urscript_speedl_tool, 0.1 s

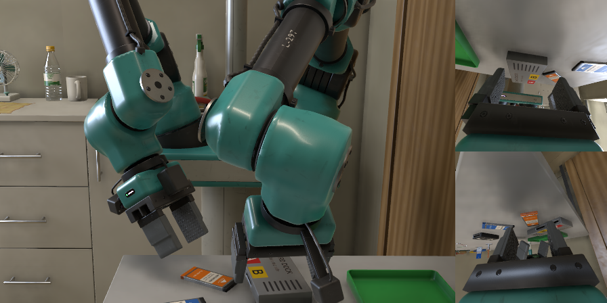R -62 293 697, 49 82 -30, 51 0 86, 54. L 64 290 612, -9 86 50, -99 -2 -15, 87. Camera 345, 0 23 97, 100 -1 0

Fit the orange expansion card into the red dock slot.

speedl(in_tool([-0.023, -0.008, 0.077, 0.00, 0.00, 0.00]), a=5) # right
rq_move(109) # right
speedl(in_tool([0.000, 0.001, 0.000, 0.00, 0.00, 0.00]), a=5) # left
rq_move(18) # left
